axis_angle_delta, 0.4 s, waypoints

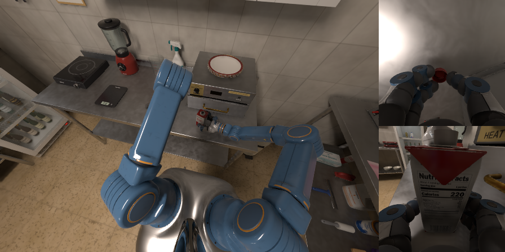R 513 43 43, 30 93 -20, 95 -31 0, 50, tips 0 -38 116, 15 34 117, -15 35 117. L 583 260 62, 26 -1 -97, 95 -16 26, 15, tips 0 19 116, 15 -21 117, -15 -17 117. Camera 47 17 730, 51 13 -85, 25 -97 0

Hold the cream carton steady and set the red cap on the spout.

right position: 0.0 0.0 0.0; rotation: -0.37 0.84 -0.40 0.1; gripper: 3.5; thumb: 0.0 0.9 -0.2; index: -0.1 -0.6 -0.1; middle: -0.2 -0.7 -0.2
left position: -0.8 0.5 0.6; rotation: 0.24 -0.69 -0.68 14.1; gripper: 0.0; thumb: 0.0 -0.4 -0.2; index: -0.3 0.3 -0.1; middle: 0.2 0.2 0.0
